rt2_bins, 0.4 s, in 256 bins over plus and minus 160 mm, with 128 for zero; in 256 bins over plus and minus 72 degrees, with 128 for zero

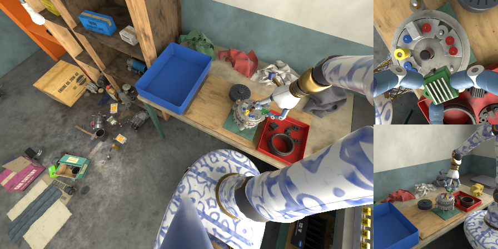R 420 35 179, -1 23 -97, 51 -83 -20, 35, tips 0 -24 134, 23 13 132, -23 14 133. Base. Camera -8 179 711, 35 19 -91, 48 -88 0

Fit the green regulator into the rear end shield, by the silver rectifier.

0 124 132 127 128 128 126 218 128 126 129 132 131 131 125 129 130 128 128 128
